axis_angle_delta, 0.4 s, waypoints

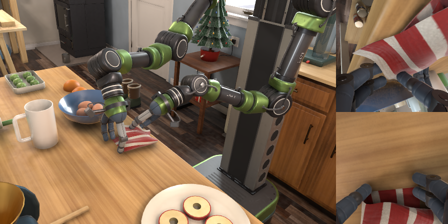R 727 36 19, 6 1 -100, -8 -100 -2, 60, tips 0 -39 145, 12 38 147, -12 38 147. L 630 4 28, 56 -46 -69, 82 44 37, 14, tips 0 15 145, 12 -17 147, -12 -15 147. Camera 1063 663 532, -57 -66 -50, -78 63 6

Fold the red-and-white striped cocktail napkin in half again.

right position: 0.1 -0.1 -0.4; rotation: 0.82 0.58 0.03 0.5; gripper: 6.1; thumb: 0.0 0.0 0.0; index: 0.0 0.1 0.0; middle: 0.0 0.2 0.1
left position: -0.5 0.4 -0.2; rotation: 0.76 0.64 0.02 0.3; gripper: 1.6; thumb: 0.0 0.1 0.0; index: 0.0 -0.3 0.1; middle: 0.0 0.0 0.0
